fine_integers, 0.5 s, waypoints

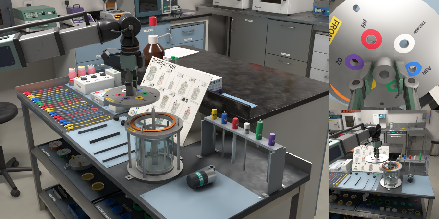R 654 -253 1050, 0 1 -100, 77 64 1, 31. Base. Camera -18 -1361 1501, 55 75 -38, 80 -60 -2
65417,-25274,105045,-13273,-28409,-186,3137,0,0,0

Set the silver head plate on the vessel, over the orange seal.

66270,-36468,105835,-13300,-28420,-121,2154,0,0,0
